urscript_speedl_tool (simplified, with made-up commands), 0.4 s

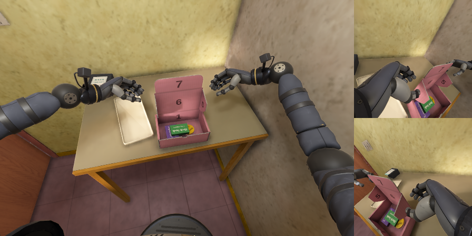R 157 443 487, -74 61 -30, -37 0 93, 32, tips 15 23 124, 21 70 125, 4 70 125, -13 70 122, -28 73 109. L -143 421 433, 84 54 -2, -4 1 -100, 30, tips 15 -24 124, 21 -70 126, 4 -70 125, -12 -71 121, -27 -72 109. Base. Head 3 52. Camera 1442, 0 79 61, 100 0 0

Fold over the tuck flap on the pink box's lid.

right: speedl(in_tool([-0.044, 0.006, 0.050, 0.01, 0.03, 0.01]), a=5)
right: rq_move(117)
right: set_thumb([0.000, -0.024, 0.000])
right: set_index([0.000, 0.025, 0.000])
right: set_middle([0.000, 0.028, 0.000])
right: set_ring([0.000, 0.027, 0.000])
right: set_little([0.000, 0.026, 0.000])
left: speedl(in_tool([0.044, -0.019, 0.027, 0.14, -0.13, -0.07]), a=5)
left: rq_move(207)
left: set_thumb([0.000, -0.013, 0.000])
left: set_index([0.000, 0.019, 0.000])
left: set_middle([0.000, 0.019, -0.001])
left: set_ring([0.000, 0.013, 0.000])
left: set_little([0.000, 0.017, 0.000])
set_base([0.000, 0.000, 0.000])
set_head([0.00, 0.00])
